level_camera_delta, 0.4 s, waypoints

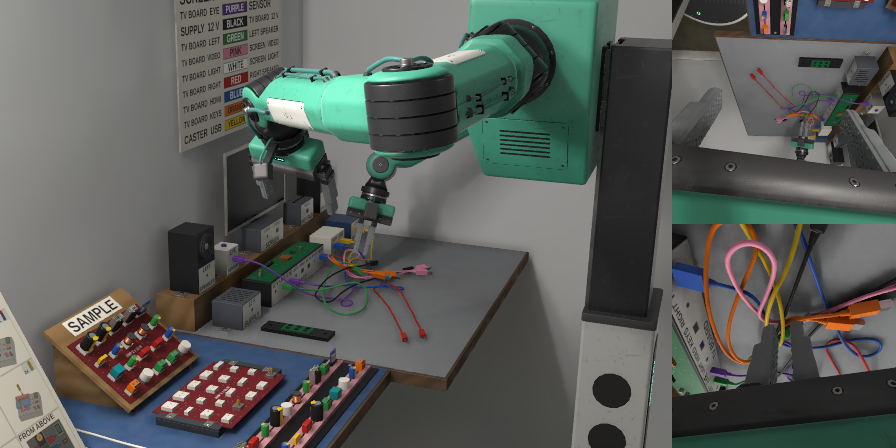R 68 736 2234, -23 93 -29, 97 23 -5, 13. L -55 413 1522, 16 86 48, -88 -9 46, 110. Base. Camera 803, 0 29 96, 100 -1 0

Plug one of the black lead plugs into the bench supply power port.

R504504505496501504500 L500500500 B500500500
